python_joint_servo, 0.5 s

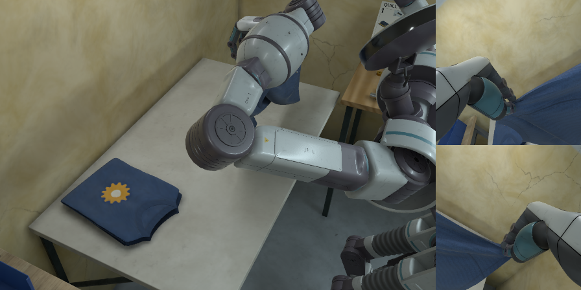R joints 12 84 61 112 83 -81 17, 573 -585 1327, 31 -1 -95, 95 -1 31, 0, tips 20 49 153, 30 58 153, 6 63 153. L joints 145 37 -74 129 71 -101 87, 575 16 1328, 31 -1 -95, -95 2 -31, 0, tips 22 -42 154, 31 -62 155, 5 -61 154. Torso joints 421. Base. Camera 132 1087 1989, 33 -67 -66, -90 -44 -1
right.servo_j([0.209, 1.461, 1.058, 1.947, 1.452, -1.409, 0.293])
right.gripper.move(0.000)
right.move_thumb(0.020, 0.049, 0.153)
right.move_index(0.030, 0.058, 0.153)
right.move_middle(0.006, 0.063, 0.153)
left.servo_j([2.530, 0.650, -1.294, 2.259, 1.239, -1.764, 1.511])
left.gripper.move(0.000)
left.move_thumb(0.022, -0.042, 0.154)
left.move_index(0.031, -0.062, 0.155)
left.move_middle(0.005, -0.061, 0.154)
torso.move(0.421)
base.move(0.000, 0.000, 0.000)

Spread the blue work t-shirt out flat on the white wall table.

right.servo_j([0.217, 1.451, 1.070, 1.957, 1.453, -1.424, 0.292])
right.move_thumb(0.025, 0.078, 0.140)
right.move_index(0.028, 0.041, 0.145)
right.move_middle(0.007, 0.054, 0.149)
left.servo_j([2.539, 0.649, -1.287, 2.269, 1.249, -1.774, 1.520])
left.move_thumb(0.025, -0.074, 0.141)
left.move_index(0.028, -0.041, 0.145)
left.move_middle(0.007, -0.052, 0.149)
base.move(-0.014, 0.000, 0.000)
